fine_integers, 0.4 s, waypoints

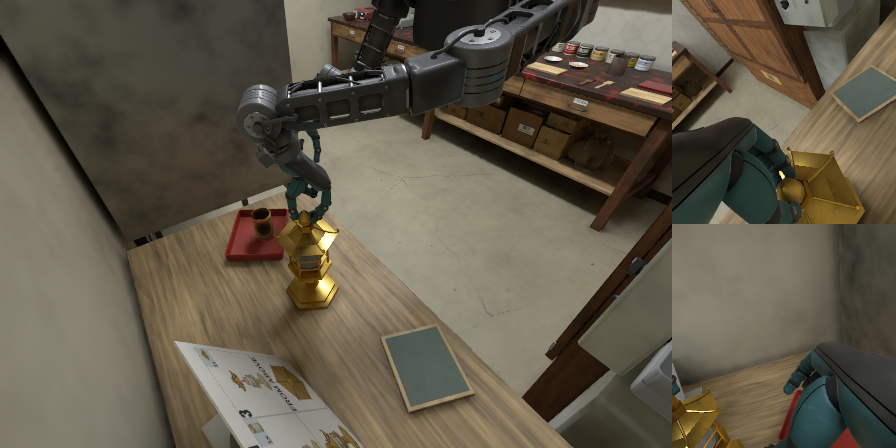R 534 -9 266, 30 64 -71, 90 -44 -1, 42, tips 15 8 124, 15 85 126, 7 44 74, -10 40 66. L 624 174 253, 24 -8 -97, 92 -30 25, 21, tips 15 -28 124, 24 -65 126, 6 -64 125, -10 -43 55. Camera 847 652 690, -40 -63 -66, -84 55 -2
53384,-890,26560,-21858,-13676,-8964,4183,1506,770,12450,1477,8527,12581,664,4378,7412,-993,4044,6621,62371,17430,25332,23732,17183,2227,2144,1543,-2782,12428,2430,-6473,12578,596,-6381,12516,-999,-4293,5539

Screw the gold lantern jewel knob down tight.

53371,-896,26579,-21858,-13677,-8962,4207,1503,778,12451,1479,8535,12580,666,4379,7421,-995,4043,6629,62505,17461,25348,20138,21670,2907,3426,1550,-2074,12435,2449,-7244,12591,599,-7097,12553,-999,-4193,5839
